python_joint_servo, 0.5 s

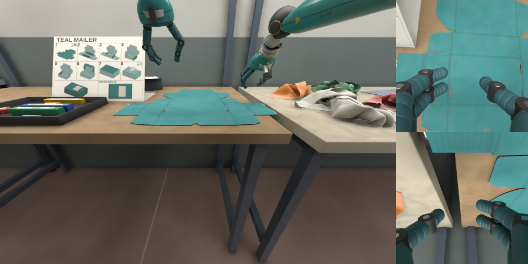R joints 101 48 -76 53 -112 50 126, 807 -238 877, 64 -1 -77, -2 100 -2, 42, tips 0 -33 145, 12 27 146, -12 27 146. L joints 120 51 -85 79 -97 70 -31, 685 103 974, 46 -5 -89, 0 -100 5, 43, tips 0 33 146, 12 -27 147, -12 -27 147. Torso joints 407. Base. Head 0 28. Camera 190 0 963, 88 0 -47, 0 -100 0
right.servo_j([1.771, 0.830, -1.320, 0.931, -1.961, 0.873, 2.201])
right.gripper.move(0.042)
right.move_thumb(0.000, -0.033, 0.145)
right.move_index(0.012, 0.027, 0.146)
right.move_middle(-0.012, 0.027, 0.146)
left.servo_j([2.098, 0.885, -1.479, 1.380, -1.701, 1.215, -0.548])
left.gripper.move(0.043)
left.move_thumb(0.000, 0.033, 0.146)
left.move_index(0.012, -0.027, 0.147)
left.move_middle(-0.012, -0.027, 0.147)
torso.move(0.407)
base.move(0.000, 0.000, 0.000)
head.move(0.000, 0.490)

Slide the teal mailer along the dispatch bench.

right.servo_j([1.770, 0.829, -1.320, 0.930, -1.962, 0.872, 2.200])
right.gripper.move(0.040)
right.move_thumb(0.000, -0.029, 0.145)
right.move_index(0.012, 0.028, 0.147)
right.move_middle(-0.012, 0.028, 0.147)
left.servo_j([1.932, 0.868, -1.507, 1.174, -1.842, 0.921, -0.668])
left.gripper.move(0.040)
left.move_thumb(0.000, 0.030, 0.145)
left.move_index(0.012, -0.028, 0.146)
left.move_middle(-0.012, -0.028, 0.146)
